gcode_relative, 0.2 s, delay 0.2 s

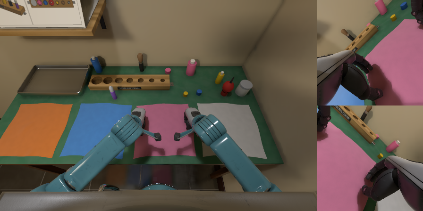R 404 -125 784, 0 0 -100, 100 0 0, 20, tips 16 34 122, 21 67 124, 4 70 124. L 403 72 784, 0 0 -100, -100 0 0, 56, tips 15 -12 124, 21 -82 126, 4 -83 125. Base. Head 0 57. Camera 133 0 1362, 54 0 -84, 0 -100 0

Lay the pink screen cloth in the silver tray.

T1 G91 G1 X0.0 Y0.0 Z0.0 A0.0 B0.0 C0.0 S46.6
T1 M100 (thumb) -0.2 -3.5 -0.5
T1 M100 (index) 0.0 3.4 0.0
T1 M100 (middle) 0.0 4.1 -0.4
T2 G91 G1 X-0.7 Y-0.1 Z0.0 A0.0 B0.0 C0.0 S66.1
T2 M100 (thumb) -0.1 2.3 0.0
T2 M100 (index) 0.0 -2.1 0.0
T2 M100 (middle) 0.0 -2.0 0.0
